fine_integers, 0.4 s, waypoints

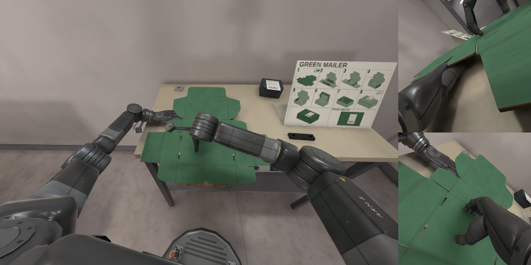R 460 120 915, -1 6 -100, 98 20 0, 69, tips 15 5 125, 21 90 126, 4 88 125, -12 90 122, -27 92 108. L 593 274 840, 24 -43 -87, -27 83 -48, 30, tips 56 -104 74, 26 -143 97, 4 -154 102, -18 -145 97, -40 -123 85. Base. Head 13 45. Camera 92 21 1385, 66 16 -73, 23 -97 -1
45988,12006,91450,-19568,-23913,-621,6922,1512,466,12458,2085,8954,12572,406,8822,12500,-1236,8987,12163,-2732,9201,10821,59274,27380,83950,-4869,28425,-7146,2967,5578,-10377,7420,2589,-14313,9709,384,-15375,10210,-1779,-14494,9730,-3996,-12339,8494,0,0,0,2285,7823

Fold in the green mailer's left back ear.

45843,11960,88772,-19567,-23915,-658,7008,1522,452,12457,2132,8947,12556,410,8919,12548,-1239,8970,12163,-2790,9170,10811,59244,27351,84031,-4860,28424,-7167,3002,5584,-10379,7411,2693,-14326,9693,390,-15377,10215,-1793,-14445,9775,-4014,-12283,8569,21,-16,0,2278,7821
